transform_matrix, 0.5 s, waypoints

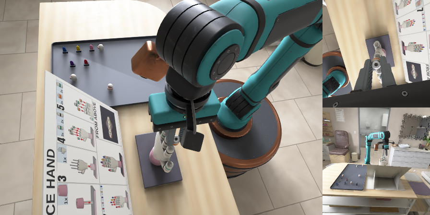R 604 258 281, 0 21 -98, 100 -4 -1, 16. Camera 723 382 692, -23 -42 -88, -96 26 12
matrix: 0.037 0.999 0.002 0.604 0.978 -0.037 0.206 0.258 0.206 -0.005 -0.979 0.281; gripper: 0.016

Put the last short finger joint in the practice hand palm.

matrix: 0.035 0.999 0.011 0.604 0.978 -0.036 0.207 0.258 0.207 0.004 -0.978 0.263; gripper: 0.009
